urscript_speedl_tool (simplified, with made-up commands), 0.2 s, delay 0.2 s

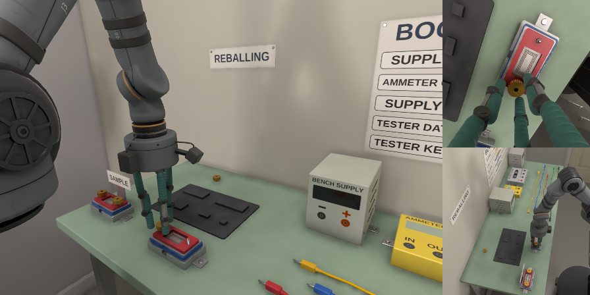R -143 328 498, 0 100 1, 49 1 -87, 34. Base. Camera 384, -1 31 95, 100 4 0

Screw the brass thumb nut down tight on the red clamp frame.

speedl(in_tool([0.000, 0.000, 0.000, 0.00, 0.01, 1.59]), a=5)
rq_move(213)
set_base([0.000, 0.000, 0.00])
